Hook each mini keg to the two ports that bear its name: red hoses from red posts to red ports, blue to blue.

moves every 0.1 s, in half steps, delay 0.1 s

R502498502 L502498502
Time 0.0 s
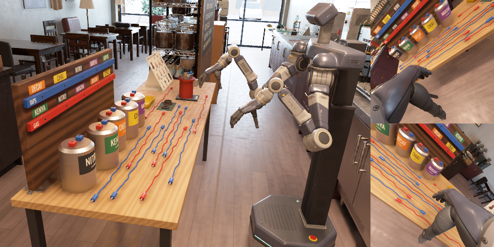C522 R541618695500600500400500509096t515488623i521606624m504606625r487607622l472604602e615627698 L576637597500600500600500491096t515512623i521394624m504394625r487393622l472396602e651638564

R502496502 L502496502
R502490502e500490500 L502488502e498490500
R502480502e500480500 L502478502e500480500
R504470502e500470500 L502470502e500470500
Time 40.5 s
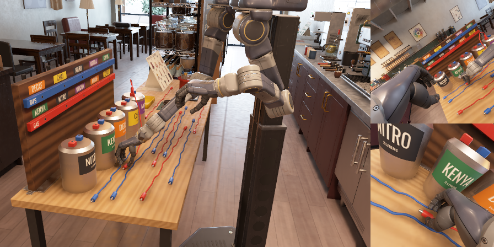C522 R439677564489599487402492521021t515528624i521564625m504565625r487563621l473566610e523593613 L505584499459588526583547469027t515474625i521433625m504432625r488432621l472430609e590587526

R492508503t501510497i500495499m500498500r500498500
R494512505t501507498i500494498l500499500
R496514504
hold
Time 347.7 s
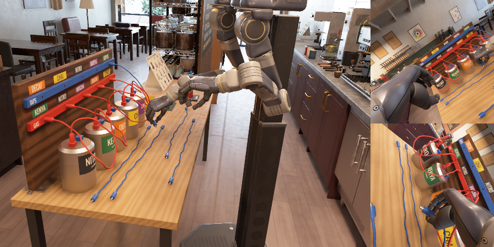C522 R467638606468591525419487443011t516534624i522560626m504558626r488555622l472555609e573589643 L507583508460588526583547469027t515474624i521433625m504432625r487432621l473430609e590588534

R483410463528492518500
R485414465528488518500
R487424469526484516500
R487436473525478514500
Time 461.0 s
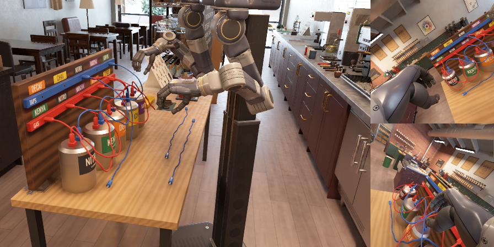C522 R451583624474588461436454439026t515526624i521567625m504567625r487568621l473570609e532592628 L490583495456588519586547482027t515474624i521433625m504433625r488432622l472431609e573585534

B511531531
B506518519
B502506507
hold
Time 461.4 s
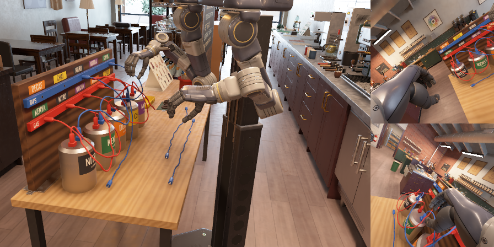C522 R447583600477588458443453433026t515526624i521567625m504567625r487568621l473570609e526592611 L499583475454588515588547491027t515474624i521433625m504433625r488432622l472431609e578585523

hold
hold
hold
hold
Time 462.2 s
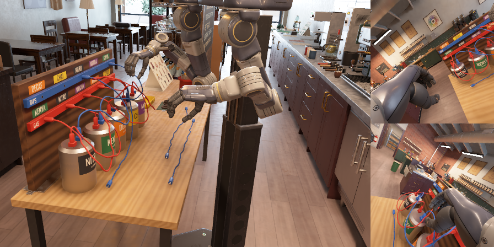C522 R447583601477588458443453433026t515526624i521567625m504567625r487568621l473570609e526592612 L498583476454588514588547491027t515474624i521433625m504433625r488432622l472431609e578585522

R501552440508516457500t500504500m500499500r500497500l500498500
R504556429512518457500t501513497i500493499m500496499
R504554429515516463500t500503499i500498499m500499499
R502552432517516468500t500498500i500501500m500499500
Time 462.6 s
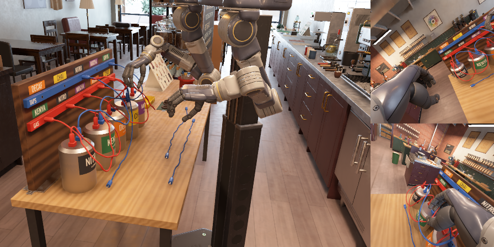C522 R448594590499594466426476437015t515534623i521563625m504565625r487566621l473568609e532589617 L498583477454588514588547491027t515474624i521433625m504433625r488432622l472431609e578585522

R500550436518516474500t500494502i500503501
R502548438518514480500t500497501
R504548439519514486500
R504548439519514492500
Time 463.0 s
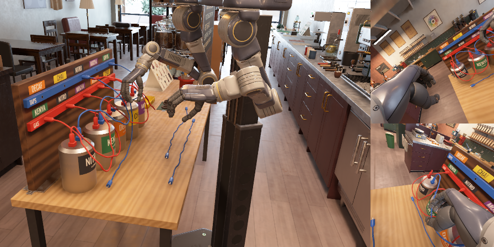C522 R449606575514597478417500445021t515529624i521565626m504565625r487565621l473568609e529589622 L498583477454588514588547491027t515474624i521433625m504433625r488432622l472431609e578585522

R504548439520514496500
R504550439518514500500
R506550439518516504500
R506550437517520509500
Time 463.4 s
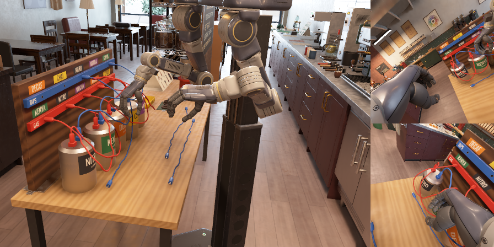C522 R450617562515598491411510455021t515529624i521565626m504565625r487565621l473568609e523591624 L498583477454588514588547491027t515474624i521433625m504433625r488432622l472431609e578585522

R506552439515522511500
R508554439511522511500
R508554439509524511500
R509552441505526510500
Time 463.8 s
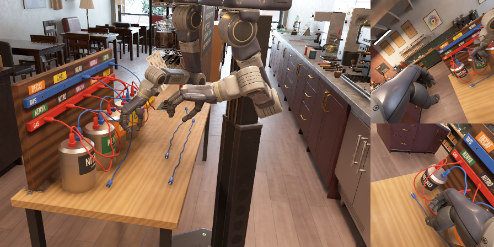C522 R452629548507600500405507471021t515529624i521565626m504565625r487565621l473568609e514594622 L498583477454588514588547491027t515474624i521433625m504433625r488432622l472431609e578585522

R509554441503528508500
R509556441501530506500
R509560443496530504500
R503570445494530505500
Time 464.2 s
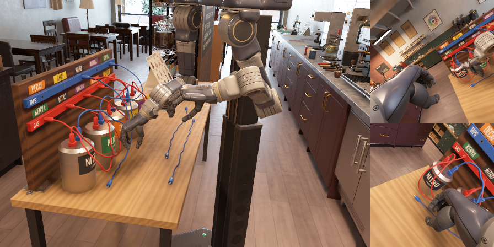C522 R453642534502600501400502492021t515529624i521565626m504565625r487565621l473568609e504596612 L498583477454588514588547491027t515474624i521433625m504433625r488432622l472431609e578585522

R494580454492528503500
R472588474490520503500
R445588497491514507500
R423566513491508509500
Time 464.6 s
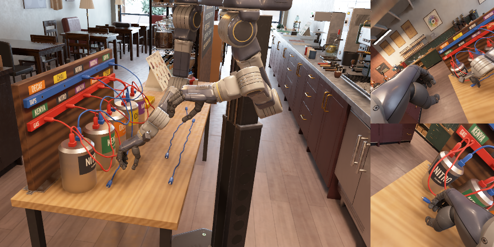C522 R448660525498600496400498510021t515529624i521565626m504565625r487565621l473568609e496595601 L498583476454588514588547491027t515474624i521433625m504433625r488432622l472431609e578585522

R411538520493502507500
R429518519497500506500
R455506512
R479500508498500502500
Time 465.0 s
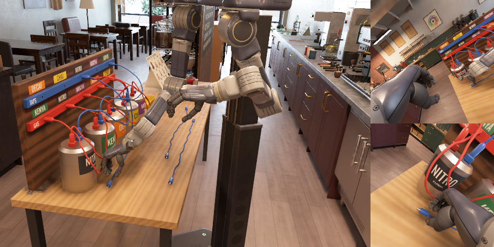C522 R433668528493599493401494512021t515529624i521565626m504565625r487565621l473568609e492595598 L498583477454588514588547491027t515474624i521433625m504433625r488432622l472431609e578585522

R494498505
hold
hold
hold
hold
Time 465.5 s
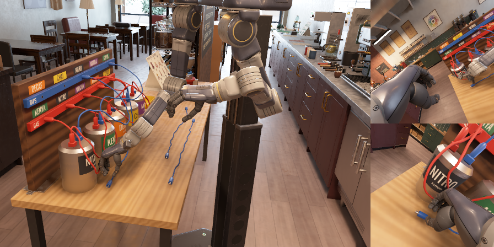C522 R430668528492599492401493512021t515529624i521565626m504565625r487565621l473568609e492595598 L498583477454588514588547491027t515474624i521433625m504433625r488432622l472431609e578585522

R498524502500496502500
R498548502500494502500
R500544502500496500500
R500528500
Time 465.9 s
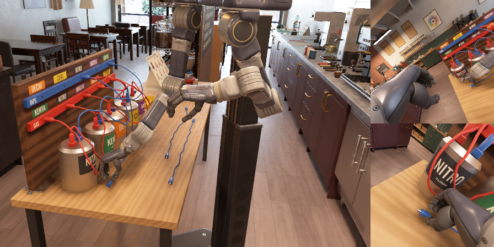C522 R430675528492599492401492510021t515529624i521565626m504565625r487565621l473568609e491594596 L498583477454588514588547491027t515474624i521433625m504433625r488432622l472431609e578585522

R500518502
R500512502
R502508502
hold
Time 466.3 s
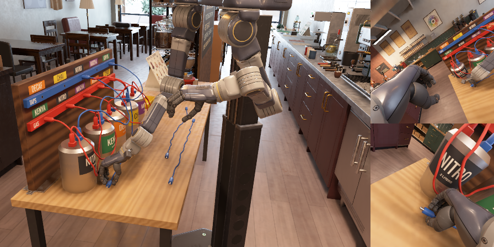C522 R429678528492599492401492509021t514529624i521565626m504565625r487565621l473568609e489593594 L498583477454588514588547491027t515474624i521433625m504433625r488432622l472431609e578585522

Rt501503501i500494500m500495500r500495500l500495500
hold
R500506504500500500500t501504501i500494500m500495500r500495500l500495500
Rt501500500i500499500r500495500l500496500
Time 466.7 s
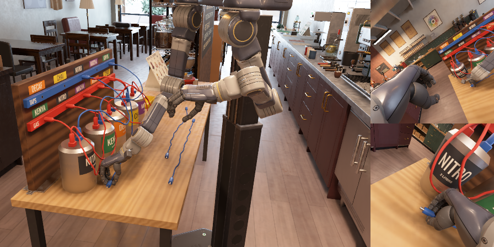C522 R430678528492599492401493509016t514531625i521561626m504561625r487561621l473563609e489593594 L499583477454588514588547491027t515474624i521433625m504433625r488432622l472431609e578585522

Rt502513497i500492498m500496499r500493500l500493500
Rt503524491i499486495m500493497l500493500
Rt505532487i499482493m501491496
Rr500498500
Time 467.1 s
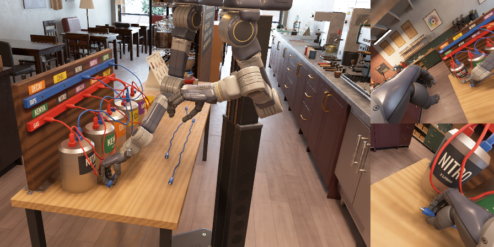C522 R430678528492599491401493509012t514533624i521560626m504559625r487555622l472556609e489593594 L499583477454588514588547491027t515474624i521433625m504433625r488432622l472431609e578585522

hold
Rt504530487i499482493
Rm500491496r500498500
hold
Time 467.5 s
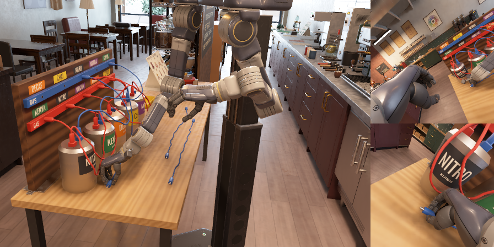C522 R430678528492599491401493509012t515533624i521560626m505559625r487554622l472555609e489593594 L499583477454588514588547491027t515474624i521433625m504433625r488432622l472431609e578585522

hold
R500488504
R503472506
R521462508492504503500
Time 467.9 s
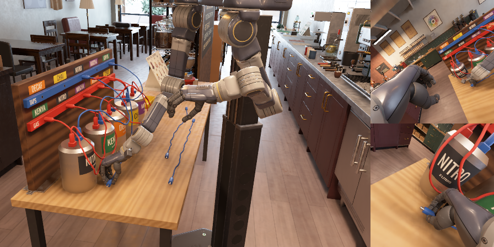C522 R430677528492599492401493509012t515533624i521560626m504559625r487554623l472555609e490594595 L498583477454588514588547491027t515474624i521433625m504433625r488432622l472431609e578585522

R541458514484506503500
R550452522480508506500
R549448526481512508500
R543440532483514508500
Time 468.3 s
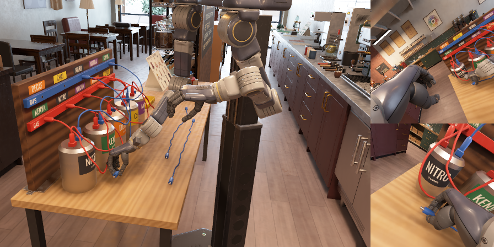C522 R437668531489598482401491514012t515533624i521560626m504560625r487554623l472555609e498596605 L498583477454588514588547491027t515474624i521433625m504433625r488432622l472431609e578585522

R534430541483516510500
R515424553483518514500
R497422560485520515500
R486422566485518515500
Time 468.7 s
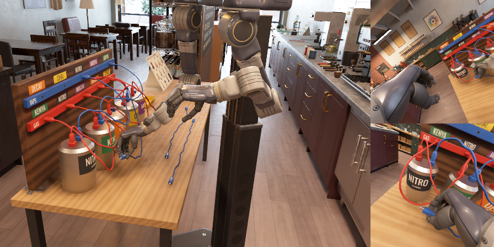C522 R443650541476593471406485529011t515533624i521560626m504560625r487554623l472555609e509595618 L498583477454588514588547491027t515474624i521433625m504433625r488432622l472431609e578585522

R482424568483516516500
R482424568483512516500
R482424568483506516500
R482424568481500514500e547464556
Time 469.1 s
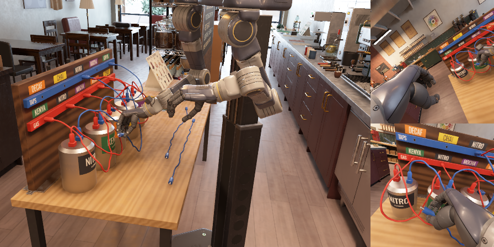C522 R439633555463585463411479541011t515533624i521560626m504560625r487554623l472555609e520590629 L498583477454588514588547491027t515474624i521433625m504433625r488432622l472431609e578585522

R482424566479496512500
R484426562478492506500
R485428558480490502500
R486438545484492499500
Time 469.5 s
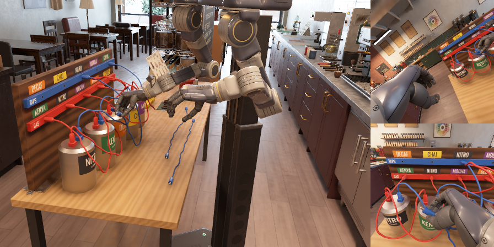C522 R435616569459575448411480541011t515533624i521560626m504560625r487554623l472555609e531581641 L498583477454588514588547491027t515474624i521433625m504433625r488432622l472431609e578585522

R489450535486494497500e500472540
R491456529488496497500e490474541
R491456529489498495500e488474539
R491456529489498493500
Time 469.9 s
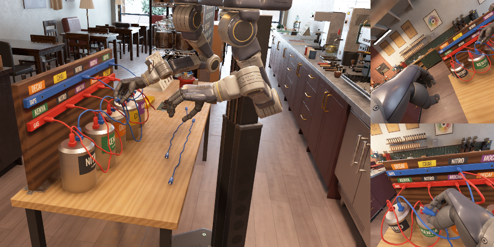C522 R433605576463570440409485539011t515533624i521560626m504560625r487554623l472555609e533574651 L498583477454588514588547491027t515474624i521433625m504433625r488432622l472431609e578585522

R493452529489500491500
R491440531489508489500
R489434531489516485500
R488448519491522485500e467522495
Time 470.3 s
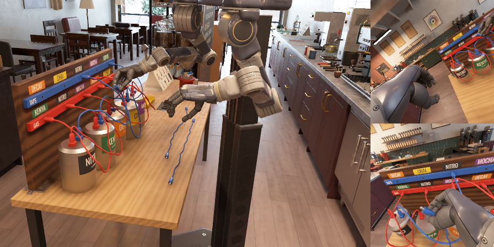C522 R431593582467567434409495541011t515534624i521560626m504560625r487554623l472555609e529569659 L498583477454588514588547491027t515474624i521433625m504433625r488432622l472431609e578585522

R486466505495524486500
R486476497495526486500
R486480495495524488500
R490484497497520492500
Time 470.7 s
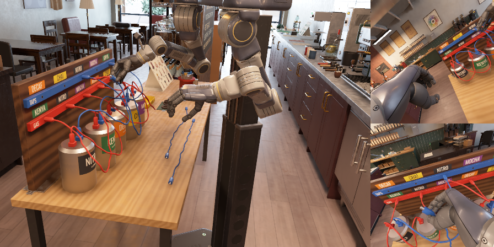C522 R427584585462567437419509558011t515534624i521560626m504560625r487554623l472555609e521578653 L498583477454588514588547491027t515474624i521433625m504433625r488432622l472431609e578585522

R496490498499514494500
R498496500500506496500
hold
hold
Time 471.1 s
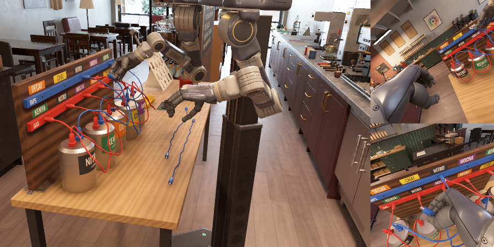C522 R425582584460569439425513565011t515534624i521560626m504560625r487554623l472555609e516586643 L498583477454588514588547491027t515474624i521433625m504433625r488432622l472431609e578585522

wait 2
R502498500
hold
R496498498502504500500
R485494493508512497500
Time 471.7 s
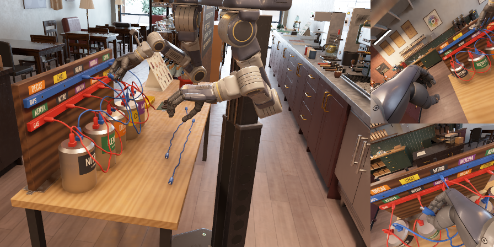C522 R426582584460569439425513565011t515534624i521560626m504560625r487554623l472555609e516586643 L498583477454588514588547491027t515474624i521433625m504433625r488432622l472431609e578585522

R477492490510520495500
R473492488510526495500
R473494490508528495500
R473494492505530493500
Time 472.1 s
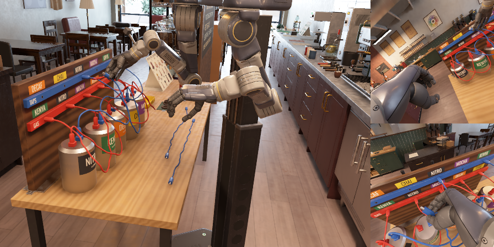C522 R421581583455572448433511573011t515534624i521560626m504560625r487554623l472555609e508594623 L498582477454588514588547491027t515474624i521433625m504433625r488432622l472431609e578585522

R473492492503532494500
R475492492501534494500
R477492488499536494500e485476383
R476492484499536492500
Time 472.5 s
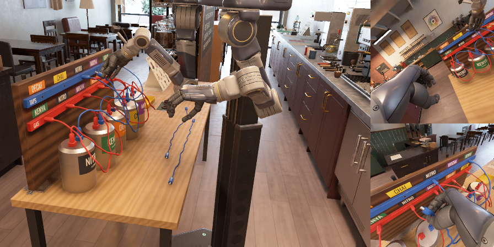C522 R415580582448577462453511587011t515534624i521560626m504560625r487554623l472555609e504595594 L498583477454588514588547491027t515474624i521433625m504433625r488432622l472431609e578585522

R478490480499534492500
R478488476499534492500
R479490472499534490500
R481492472499534490500
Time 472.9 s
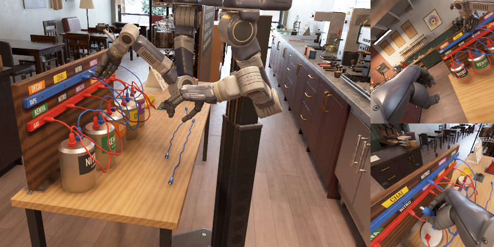C522 R409578578445580477479514597011t515534624i521560626m504560625r487554623l472555609e499586571 L498583477454588514588547491027t515474624i521433625m504433625r488432622l472431609e578585522

R478500476499530486500
R468514485498528482500
R461534493498522478500
R454556500496512474500
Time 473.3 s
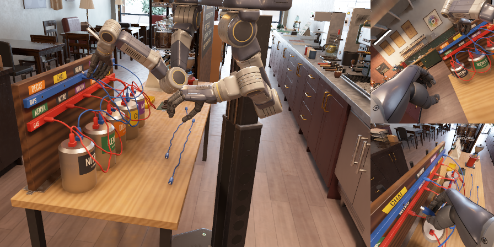C522 R403579572451586491508515599011t515533624i521560626m504560625r487554623l472555609e490576558 L498583476454588514588547491027t515474624i521433625m504433625r488432622l472431609e578585522

R456560506496504474500
R469548509496500480500
R485530507497498488500
R496510504498498496500
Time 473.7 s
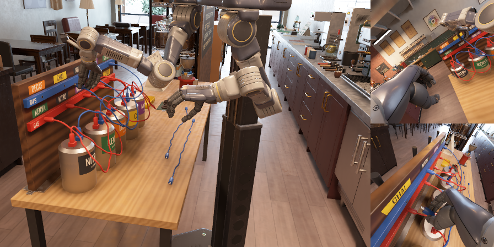C522 R394591572467594492516515598011t515533624i521560626m504560625r487554623l472555609e479570556 L498583477454588514588547491027t515474624i521433625m504433625r488432622l472431609e578585522

hold
hold
hold
hold
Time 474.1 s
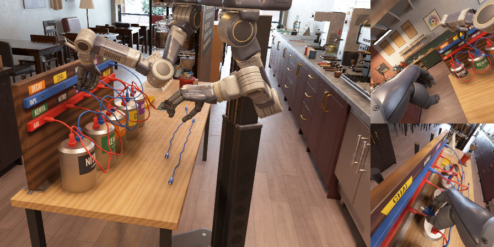C522 R394592572468594490516515598011t515533624i521560626m504560625r487554623l472555609e478570556 L498583477454588514588547491027t515474624i521433625m504433625r488432622l472431609e578585522

hold
R486496505499498486500
R473492509496496474500
R467490511495494472500
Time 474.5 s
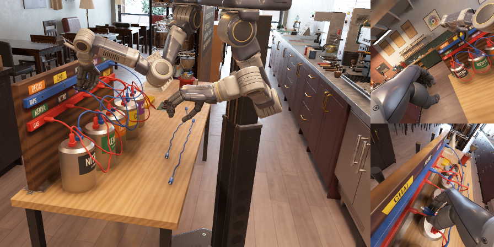C522 R393592572473596490516515598011t515533624i521560626m504560625r487554623l472555609e475568556 L498583477454588514588547491027t515474624i521433625m504433625r488432622l472431609e578585522

R467490513495494472500
R475492510
R483496508498498496500
R490498503
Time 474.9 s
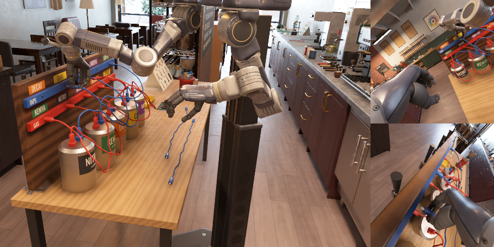C522 R386591574491599486515515598011t515533624i521560626m504560625r487554623l472555609e462559557 L498583477454588514588547491027t515474624i521433625m504433625r488432622l472431609e578585522

R492498503
R492498503
R490498503500502500500
R490500503500504500500
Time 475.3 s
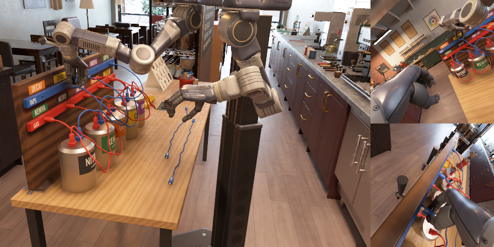C522 R384591575491599486514515598011t515533624i521560626m504560625r487554623l472555609e460557557 L498583477454588514588547491027t515474624i521433625m504433625r488432622l472431609e578585522

R490498505500506500500
hold
R492500505
hold
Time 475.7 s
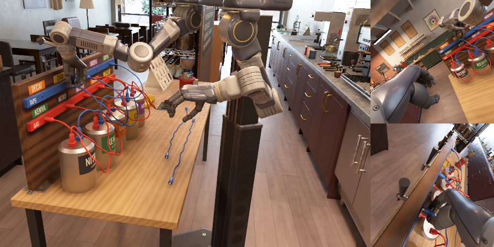C522 R383590575492599486518515597012t514534624i521560626m504560626r487555623l472555609e458555558 L499583477454588514588547491027t515474624i521433625m504433625r488432622l472431609e578585522

hold
Rt506535483i499478491m501488495r501497499l500499500
R492498503t508546473i499471486m501485493
R482500504500508500500t509547472m501484493
